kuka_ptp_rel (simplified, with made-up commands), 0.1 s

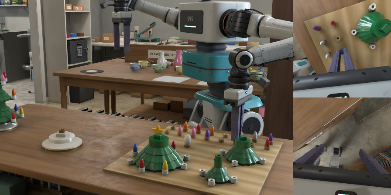R joints 114 44 -94 109 -69 97 -114, 404 -176 1032, 0 0 -100, 0 -100 0, 128. L joints 103 114 -119 124 -104 79 -45, 233 487 796, 0 0 -100, 84 54 0, 12. Torso joints 327. Base. Camera 955 1465 1203, -37 -90 -23, -92 38 0

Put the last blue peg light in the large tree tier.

R: PTP_REL {A1 0.01, A2 -0.04, A3 0.00, A4 -0.10, A5 0.02, A6 0.03, A7 -0.06}
L: PTP_REL {A1 0.32, A2 0.03, A3 1.98, A4 0.27, A5 1.21, A6 1.98, A7 -0.16}
L: GRIP(8.0)
